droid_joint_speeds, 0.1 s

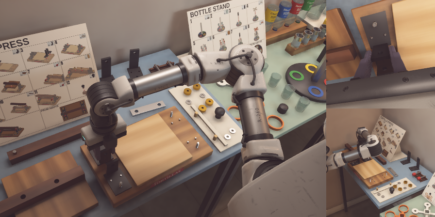R joints 31 107 -91 116 -74 81 80, 628 202 881, -1 0 -100, 6 -100 0, 35. Torso joints 563. Base. Camera 145 398 1666, 53 -41 -74, -50 -86 12

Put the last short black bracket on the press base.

[0.00, 0.00, -0.01, 0.00, -0.01, -0.01, 0.00, 0.77, -0.001, 0.000, 0.000, 0.00]
